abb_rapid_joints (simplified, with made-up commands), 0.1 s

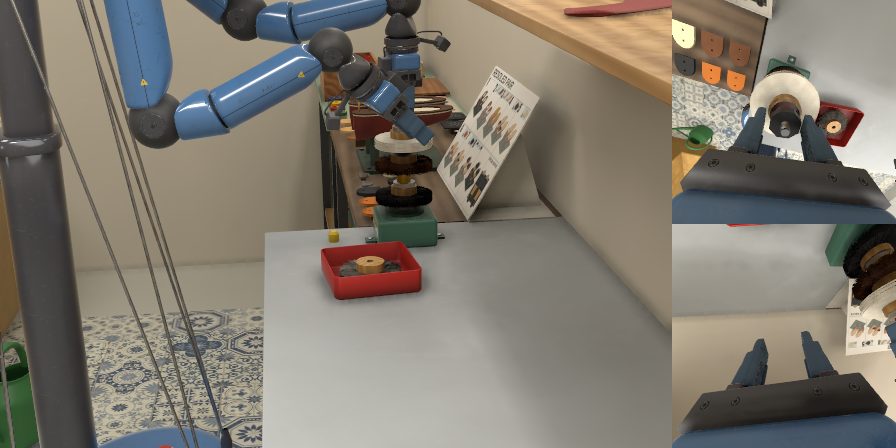R joints 15 -2 119 13 -73 -16, 550 -297 277, 71 3 -71, -3 100 0, 48. L joints -30 45 58 0 -102 -155, 598 -85 265, 0 0 -100, -9 -100 0, 50. Torso joints 826. Base. Camera -56 -1913 682, 25 91 -32, 96 -28 -4
T_ROB_R: MoveAbsJ [15.5,-2.1,118.6,12.9,-73.2,-16.2], v10, fine, tool0;
T_ROB_R: g_MoveTo 48.2;
T_ROB_L: MoveAbsJ [-30.1,44.6,57.5,0.1,-102.3,-154.9], v10, fine, tool0;
T_ROB_L: g_MoveTo 49.9;
Set_torso [826.3];
Set_base [0.0,0.0,0.0];

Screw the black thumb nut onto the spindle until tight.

T_ROB_L: MoveAbsJ [-30.1,44.4,57.9,0.1,-102.5,-154.8], v20, fine, tool0;
Set_base [0.0,0.1,0.0];
